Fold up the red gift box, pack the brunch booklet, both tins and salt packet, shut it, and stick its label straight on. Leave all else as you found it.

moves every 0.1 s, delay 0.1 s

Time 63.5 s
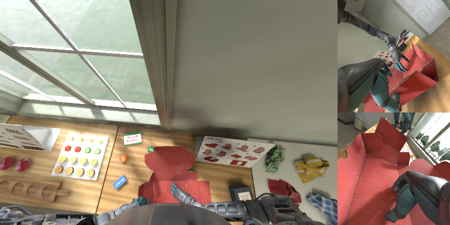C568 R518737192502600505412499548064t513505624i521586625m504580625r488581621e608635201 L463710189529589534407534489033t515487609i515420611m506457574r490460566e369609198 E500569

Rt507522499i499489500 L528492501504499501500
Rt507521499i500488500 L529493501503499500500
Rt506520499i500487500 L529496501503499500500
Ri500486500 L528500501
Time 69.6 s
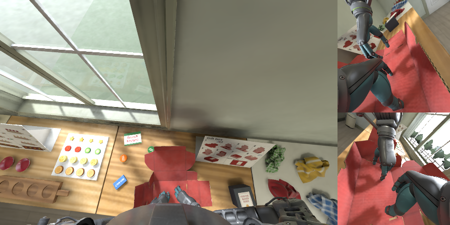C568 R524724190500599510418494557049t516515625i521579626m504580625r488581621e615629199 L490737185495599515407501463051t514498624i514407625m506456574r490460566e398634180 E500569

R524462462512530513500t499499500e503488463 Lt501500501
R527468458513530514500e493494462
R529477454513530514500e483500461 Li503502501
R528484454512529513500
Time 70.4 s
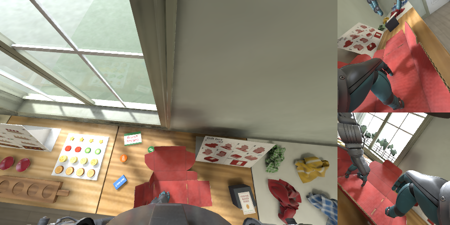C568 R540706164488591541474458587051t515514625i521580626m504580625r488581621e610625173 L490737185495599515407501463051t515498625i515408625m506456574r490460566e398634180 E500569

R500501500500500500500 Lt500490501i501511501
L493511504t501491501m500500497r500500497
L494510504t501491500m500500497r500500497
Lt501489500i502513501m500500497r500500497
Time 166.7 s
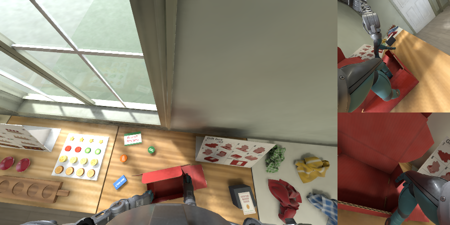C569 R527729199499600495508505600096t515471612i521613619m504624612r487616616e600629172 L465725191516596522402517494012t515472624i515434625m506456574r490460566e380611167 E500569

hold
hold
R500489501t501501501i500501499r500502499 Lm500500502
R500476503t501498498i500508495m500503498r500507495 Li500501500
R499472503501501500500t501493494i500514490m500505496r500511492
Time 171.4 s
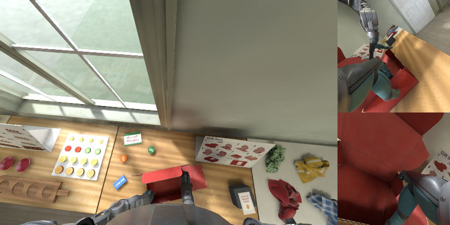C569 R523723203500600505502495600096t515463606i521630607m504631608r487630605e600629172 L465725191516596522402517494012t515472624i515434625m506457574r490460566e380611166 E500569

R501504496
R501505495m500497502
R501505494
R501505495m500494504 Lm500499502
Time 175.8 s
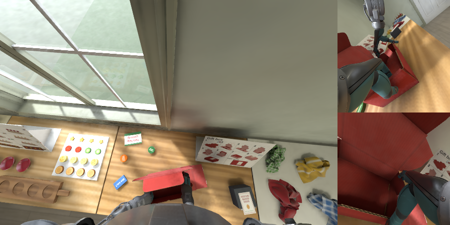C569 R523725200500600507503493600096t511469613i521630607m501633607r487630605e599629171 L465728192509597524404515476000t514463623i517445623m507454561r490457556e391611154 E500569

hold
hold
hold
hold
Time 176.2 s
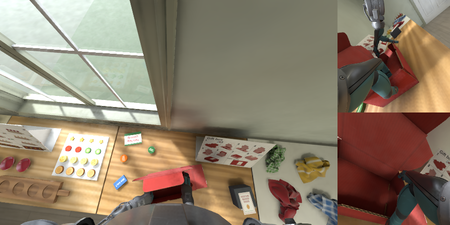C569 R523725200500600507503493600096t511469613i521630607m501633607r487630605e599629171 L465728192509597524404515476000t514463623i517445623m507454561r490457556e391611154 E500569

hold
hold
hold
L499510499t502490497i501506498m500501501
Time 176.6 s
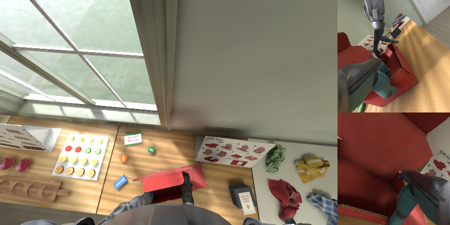C569 R523725200500600507503493600096t511469613i521630607m501633607r487630605e599629171 L465728192509597524404515476000t514463623i517445623m507454561r490457556e391611154 E500569

L499507500t500498499i500502499m500500501
L499504500t500502500i500499500
L500501500t500503500i500498500
L500499500i500498500
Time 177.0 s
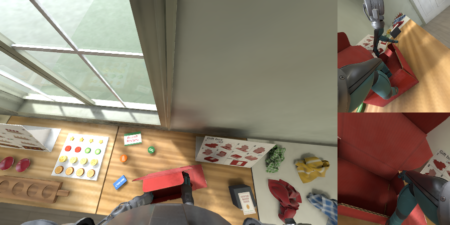C569 R523725200500600507503493600096t511469613i521630607m501633607r487630605e599629171 L465727192508597523404514476002t513465623i516443623m507454561r490457556e390610154 E500569

L500498500
L500497500t501502500i500499500m500500501r500500501
L500497500t501503501i499498501m500499503r500502504
L500497500t501503501i499496501m500501504r500503506
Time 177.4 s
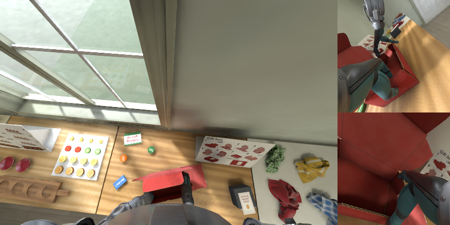C569 R523725200500600507502493600096t511469613i521630607m501633607r487630605e599629171 L465726192508597524404514476006t514468623i516441624m507454563r490458557e390610154 E500569

L501498500i499496501m500502505r500502506
L501499500t501501501m499502508r500500506
Li500498501m499501505
Lm500499504
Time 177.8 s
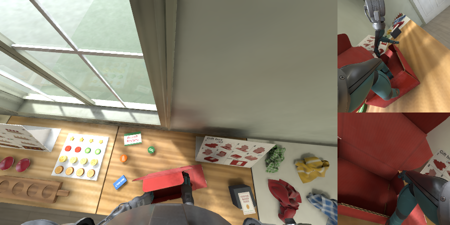C569 R524725200500600507502493600096t511469613i521630607m502633607r487630605e599629171 L465726192508597524404514476009t515471624i515436625m506456571r490460565e390609154 E500569

Lt500501500m500500502r500500501
Lm500500502
R501503500498501500500 B500500501
R501503499 L500500501500501500500m500500502 B500500503
R501503499498501500500 L500500502 B500501505
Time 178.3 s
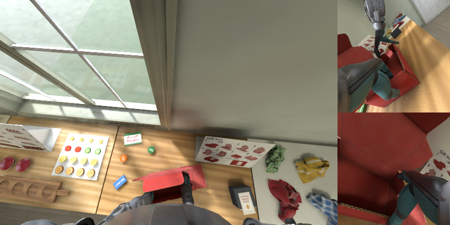C569 R524725200500600507503493600096t511469613i521630607m502633607r487630605e599629171 L465726192508597524404514476011t515471624i516435625m506456573r490460566e390609154 E500569

R501503498498502500500 L500500502500501500500 B500501508
R502503497498502500500 L500501502500502500500 B500501510
R502503497498502500500 L501501503500503500500 B500501512
R502503497498503500500 L501500504500503500500 B500501513
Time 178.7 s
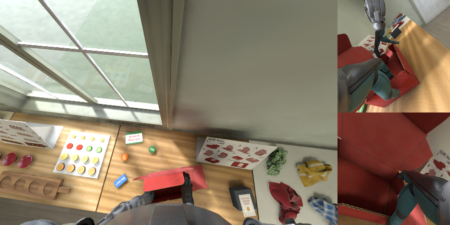C568 R527726201500600507504493600096t511469613i521630607m502633607r487630605e601630173 L468727193509597524403514478011t515471624i516435625m506456574r490460566e390612156 E500569

R502503496498504500500 L501500503500503500500 B500501515
R503502496497504500500 L501501504500503500500 B500501517
R503502496497504500500 L501500504500504500500 B501502519
R503503495498504500500e500501501 L502500504500504500500 B501502520
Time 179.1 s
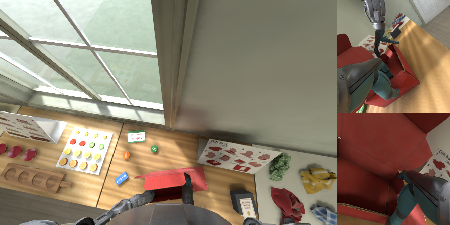C569 R526726197501600507510493599096t511469613i521630607m502634607r487630605e599630167 L468726192510597523402514483011t515471624i516435625m506456574r490460566e387612159 E500569

R503503495498504500500 L501500505500504500500 B500502521
R503503495498505501500 L502500504500504500500 B500502522
R503502495498505501500 L502500505500505500500 B500502523
R503502494498505500500 L502500505500505500500 B500502523
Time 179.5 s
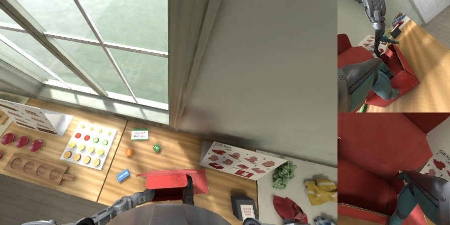C569 R530723195501600507515493599096t511469613i521630607m502634607r487630605e602627168 L472723193511597523402514488011t515471624i516435625m506456574r490460566e387611163 E500569

R503503493498505500500 L502501505500505500500 B501502523
R502503493498505500500 L502501504499505500500 B501502524
R502502494498505500500 L502500505499505500500 B500502524
R502502494498505501500 L501500504500504500500 B501502524
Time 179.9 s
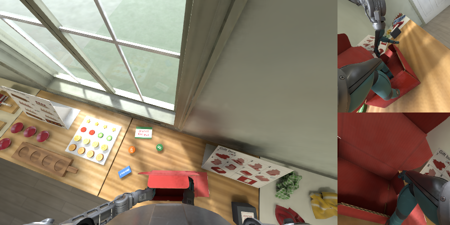C569 R530726196502600507522493597096t511469613i521630607m502634607r487630605e599630169 L472727198512597521401514495011t515471624i516435625m506456574r490460566e382617175 E500569

R502502494498505501500 L503500504500504500500 B501502523
R502502494498505501500 L503500504500505500500 B500502522
R502503493498504500500 L501500503500504500500 B501502521
R502502494498504500500 L502500504500504500500 B501502520
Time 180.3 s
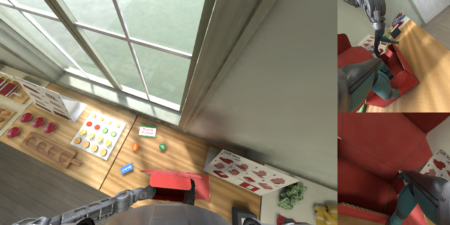C568 R530727193502600507529493595096t511469613i521630607m502634607r487630605e598631166 L472728199514597521401513503011t515471624i516435625m506456574r490460566e379619184 E500569

R502502495498504501500 L503500503500504500500 B500502519
R501502495498504501500 L502500502500504500500 B501501518
R501502495498504501500 L502500502500503499500 B501501516
R501502496498503501500 L502500504500502500500 B500501514
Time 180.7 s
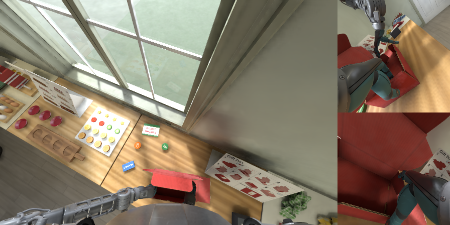C569 R529724191502600507534493594096t511469613i521630607m502634607r487630605e595628165 L471725201515597520401514508011t515471624i516435625m506456574r490460566e376618189 E500569

R500503495498502501500 L501500500499502500500 B500501512
R501502497498502500500 L502500503500502500500 B501501511
R500502497498502500500 L500501501500502500500 B501501509
R500502498498502501500 L500500502 B500501506
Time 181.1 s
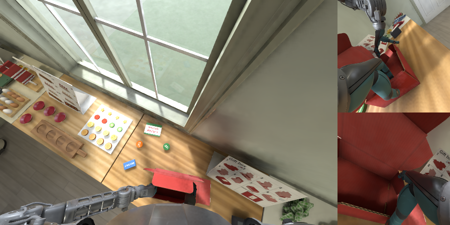C569 R531725191503600506538493592096t511469613i521630607m501634607r487630605e595628165 L473726204516597519402514512011t515471624i516435625m506456574r490460566e378619197 E500569

L500500500500501500500 B500500504
Lm500501500
R501502499
hold
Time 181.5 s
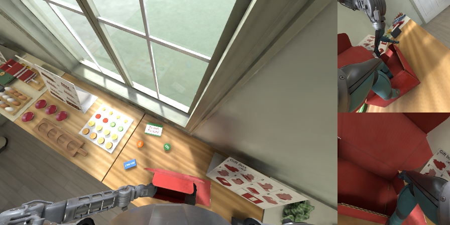C569 R529726186503600506540493591096t511469613i521630607m502634607r487630605e592629160 L472727200516597519402514514010t515471624i516436625m506456574r490460566e375620194 E500569

Li499500500
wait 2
R500500500500500500500t504499498i500499501m502496502r500497503 L500503501t500495500i500505500
R500499500t504502500i500497502m502495502 L499506501
R500492500t503506503i500495503m502495502 L498508502t500495500i501505500
R500485501t501509505i500494503m501496502 L497510503t500500499i501505500
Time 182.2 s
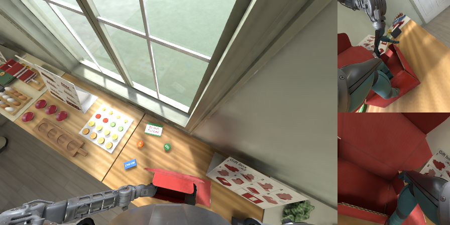C569 R529726186503600507540492591096t514469612i521629608m503631608r487628607e592629160 L472727200517597519402514514005t515468625i515439626m506457572r490460566e376621194 E500569

R501481501t500508504 L497510503t500500499i501505500m500500503
R500481501t500493495i500501500m500499502 Li500505500
R500481501t500494496m500501500 Lt501500500i500505500
R500482501t500499500i500500501m500499501 Lt500498500i500502499
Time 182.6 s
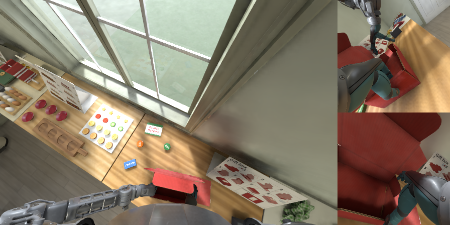C569 R529719186503600506540493592096t515475615i521624611m504627610r487627607e596626158 L473728200517597519402515514004t515469624i516445626m507456569r490460566e376621194 E500569

R500489501t500496497i500501500m500499501 Lt501491498i502508496m500500504r500500499
Rt500496497 Lt502483495i503515493m500500501r500500497
R500500500 L495508502t502479493i503518490m500500498
Li503517491m500500498r500500497
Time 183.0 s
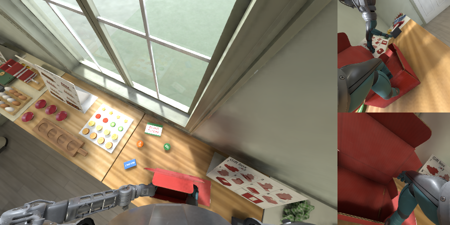C569 R531713191502600506540493591096t515469611i521626610m504627611r487627607e599624162 L474727204517597519402514514001t515468624i517449625m507455568r490460564e378621199 E500569

Lt502479493i502518492m500500498r500500497
Rt500502502i499497503m500493503r500498501 Li502517492m500500498
Rt502507506i497491508m500463505r499480507 Lr500500497
Rt499514510i496485511m501431487r500435499 Li504519491m500501499
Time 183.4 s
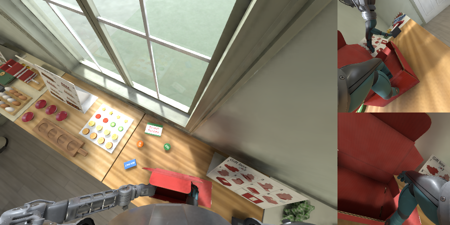C569 R529714186502600506540493591096t515469611i520625612m504621614r487625608e598625158 L472728200517597519402514514001t514467624i517448625m507454564r490460560e377621194 E500569

Rt501517510i496484509m502433468r502423473 Lr500499497
Rt501513507i497487506m502459463r503443455
Rt503507503
Rt499503501m501497491r501495484 Lr500499499
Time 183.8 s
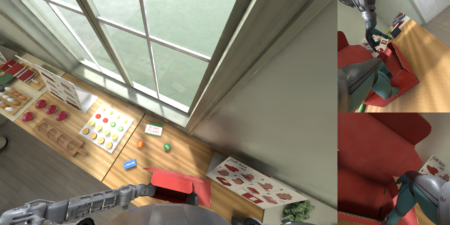C569 R529714186502600506540493591078t516485622i516608623m505548586r489546585e597625158 L472728200517597519402514514000t514467624i517448625m507455563r490459557e377621194 E500569

Rm500499495r501499494
Rt498504501i500495501m500499496r501499495
R506497500500492499500t499513502i500490502
R514493499500481497500t500513501i500491501
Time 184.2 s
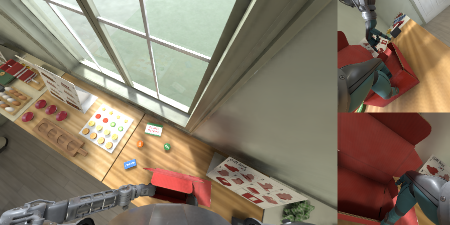C569 R529714186502600506540493591071t515488623i515604624m506544575r490541568e597625158 L472728200517597519402514514000t514467624i517448625m507455563r490458556e377621194 E500569

R520491498501475496500t500505500i500493500
R520491497501474496500t500502500i500495500
R519491497501474496500t500504501i500495501
R520491498501474496500t500502500i500499500
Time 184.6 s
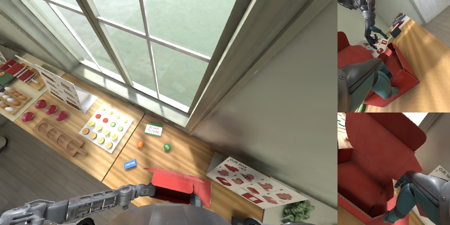C569 R538709190506600508508491599054t515499624i515593625m506543574r491540566e612618168 L474728204517597519402514514000t514466624i517448625m507455563r490458556e378621199 E500569

R520491498501473496500
R520491498500473496500
R520492498500474495500
R520492498501474496500
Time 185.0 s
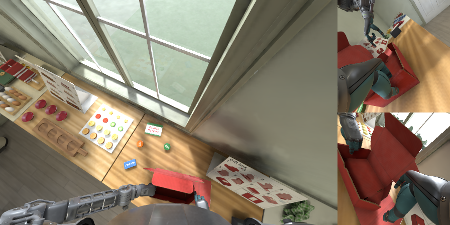C569 R545706184508599512467492594051t515501624i515592625m506543574r491540566e623610173 L472728200517597519402514514000t514466624i517448625m507455563r490458556e377621194 E500569

R519491497501474496500
R520491497501474496500
R520491497500474496500
R520491498500474496500
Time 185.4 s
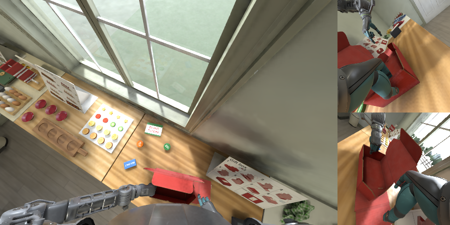C569 R555701188509598516433494574051t515501624i515592625m506543574r491540566e635599186 L474728204517597519402514514000t514466624i517448625m507455563r490458556e378621199 E500569

R520491498501474496500
R520491498501474496500
R514494498500482497500
R506498500500492499500
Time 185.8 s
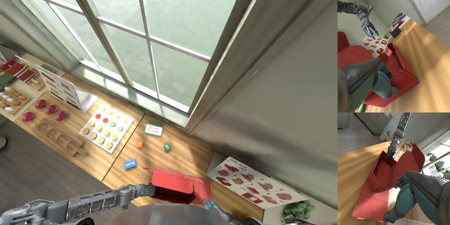C569 R562698183508597521409499542051t515501624i515592625m506543574r491540566e639588191 L472728200517597519402514514000t514466624i517448625m507455563r490458556e377621194 E500569

hold
hold
hold
hold
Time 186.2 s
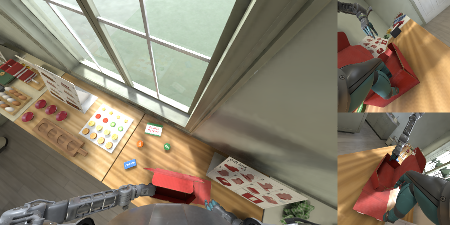C569 R564697183508597521406500535051t515501624i515592625m506543574r491540566e640586193 L472728200517597519402514514000t514466624i517448625m507455563r490458556e377621194 E500569

hold
R499500500
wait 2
Rt500503500i503503500m500496499r500497499
Rt502516501i504506500m500499503r499500505 Lt504481493i504519491r500499499
Rt502518501i504509499m500501505
Rt502518500i505509498m499501505r498501505
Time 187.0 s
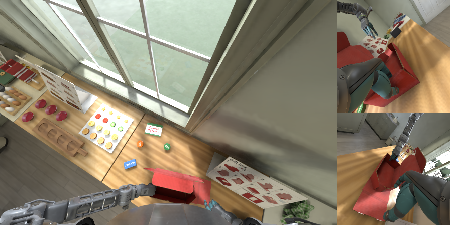C569 R563697182508597521407500536047t516506625i518595625m506541575r490538567e640586193 L472728200517597519402514514000t514466624i517448625m507455563r490457556e377621194 E500569

Rt502515499i505509498m499502505r499501505
Ri503509497m499502505r499501505
Ri502509497m500502505r500502505
Ri501509496m500503505r500502505
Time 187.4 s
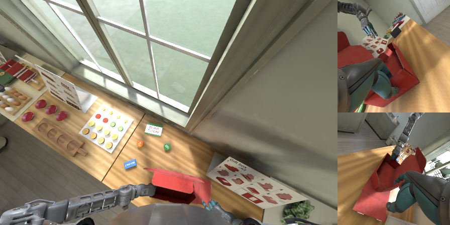C569 R563697182508597521407500536034t518527625i523607623m505544582r489540574e640586193 L472728200517597519402514514000t515466623i517448625m507455563r490457555e377621194 E500569

Ri501509496m500503505r500502505
Ri501509496m500503505r500502505
Ri501508495m500503505r500503505
Ri500506496m500504505r500503505
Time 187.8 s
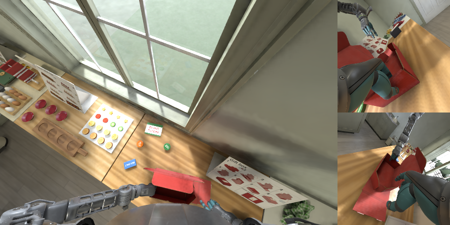C569 R563697182508597521407500536040t519529624i525619618m505547588r489542581e640586193 L472728200517597519402514514000t515466623i517448625m507455563r490457555e377621194 E500569

R500502500i500505497m500504505r500503505
R504508498500501502500i500507495m500504505r500503505
R508515496501501503500m500504505r500504505
R509519494502501504500m500505505r500504505
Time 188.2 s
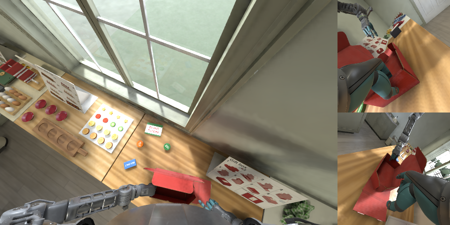C569 R564699182507598521407499536046t519529624i525627613m505552595r489546587e639587192 L472728200517597519402514514000t515466623i517448625m507455563r490457555e377621194 E500569

R509519494502501504500i501505495m500505505r500504505
R509519494501500504500i501506495m500505504r500504505
R509519495501500504500i501507494m500505504r500505504
R510519495502501504500i501507493m500506504r500505504
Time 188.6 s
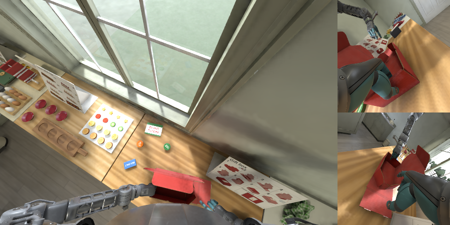C569 R568707180501597524407492537052t519529624i526634607m505558601r488551594e638591190 L472728200517597519402514514000t515466623i517448625m507455563r490457555e377621194 E500569

R510519494502501504500m500506504r500505504
R509519494501500504500i501505494m500506504r500505504
R509519495501501504500i500504496m500506504r499506504
R509519495502501504500m500507503r499506504
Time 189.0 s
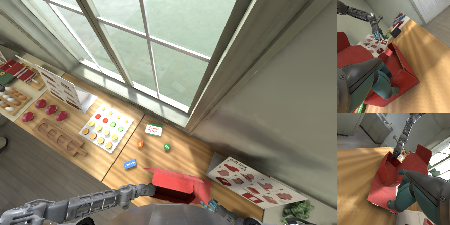C569 R572715177495596526408485537059t519529624i527641599m505565606r489558599e635597188 L472728200517597519402514514000t515466623i517448625m507455563r490457555e377621194 E500569

R508519495502501503500m500507503r499506503
R505518497m500507503r500506503
R501516499m500507503r500506503
R499515501m500507502r500507503
